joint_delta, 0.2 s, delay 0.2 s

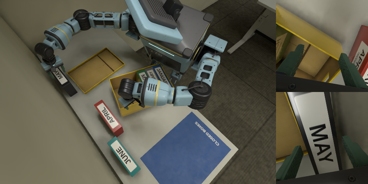R joints 121 61 -96 67 91 -85 -69, 574 -535 157, 9 -3 -100, 96 -26 9, 74. L joints 132 11 -100 82 -68 90 -39, 495 19 216, -11 4 -99, 95 -30 -12, 65. Torso joints 416. Base. Camera 768 226 1022, -39 -24 -89, -55 83 1

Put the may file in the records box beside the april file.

R475516501528494526516495 L500500500499500500500500 B500500500
